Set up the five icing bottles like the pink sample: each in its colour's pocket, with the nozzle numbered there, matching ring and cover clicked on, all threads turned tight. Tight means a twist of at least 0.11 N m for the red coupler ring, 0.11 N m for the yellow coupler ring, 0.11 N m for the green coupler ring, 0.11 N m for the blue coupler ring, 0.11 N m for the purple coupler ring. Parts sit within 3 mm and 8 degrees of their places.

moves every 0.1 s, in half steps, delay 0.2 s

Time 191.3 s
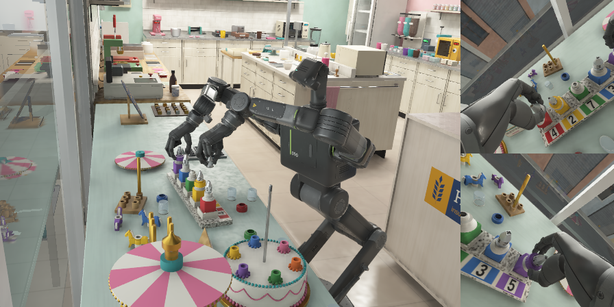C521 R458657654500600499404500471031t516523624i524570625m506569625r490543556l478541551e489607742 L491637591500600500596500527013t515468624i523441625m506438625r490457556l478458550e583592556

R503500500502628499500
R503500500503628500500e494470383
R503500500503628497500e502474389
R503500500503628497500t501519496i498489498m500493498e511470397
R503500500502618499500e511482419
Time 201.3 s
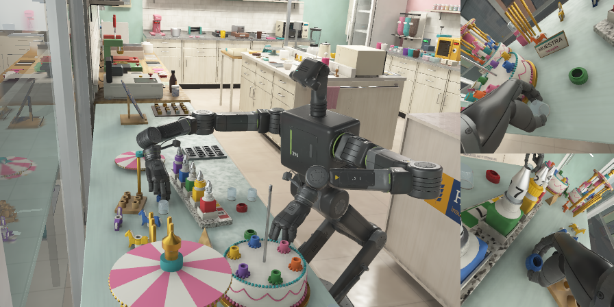C521 R448680606500600500545500411034t515520625i524569626m506570626r490540566l479539560e478632689 L549677530500600500578500563030t515476625i524433625m506431625r490460566l479461560e648623538

R506444511500488500500i499494499m500494498 L500446503t501490498i500504499m500504499r500500497e500480503
R518412524500468500500t501514497i499492499m500492498r500500497l501501497 L498414501i500505499m500505498r500500497l501500497e497476503
R527398542500448500500i499491498r500500497 L498394501t500491498r500500497e494472502
R535388552500434500500r500500497l500500498 L497386503r500500497l501499498e487464503
R538388559500428500500i499492498r500500497l500500498 L497390503t500490498r500500497l500500498
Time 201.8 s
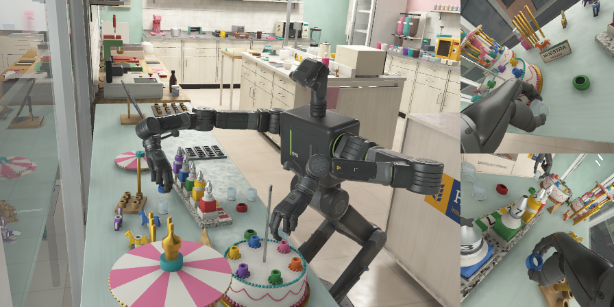C521 R450668609500600500557500418032t515524624i523570626m506571625r490540562l479540556e479628689 L549666530500600500578500563027t515473624i524432625m506431625r490460562l479461556e648620538

R544392562500420500500 L497410503l500500498
R542400564500418500500r500501497l500501498e520442473 L498434501i499505499m500506499r500499497l500500498
R537430555502428499500e522438482 L498464501t501489498l500499498
R533458546502440499500e522428495 Lt501489497e493492501
R527482540502448499500r499501499l500501499e526424497 Lt501488497m500506498r499499499l500499499
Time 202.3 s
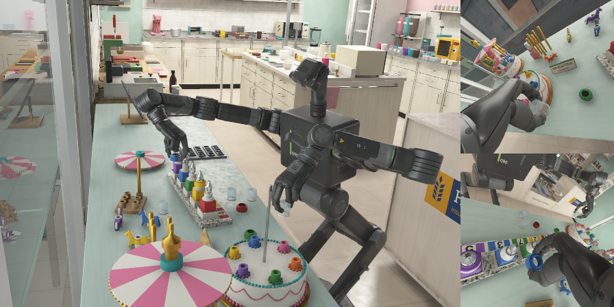C521 R459643623499600499595501467032t515523624i523569625m506570625r491541558l479540553e481615684 L548644530500600500578500563027t515474624i524432625m506431625r491460558l479460553e645613539

R525488536500452500500e532420497 Li499506499l500499499
R522498536500458500500e524442504 Lr499499499
R520512533502464499500r500501499l500501499e512472508 L503498503t501488497r500498499
R511514522502478499500 Lm500507498
R503504510
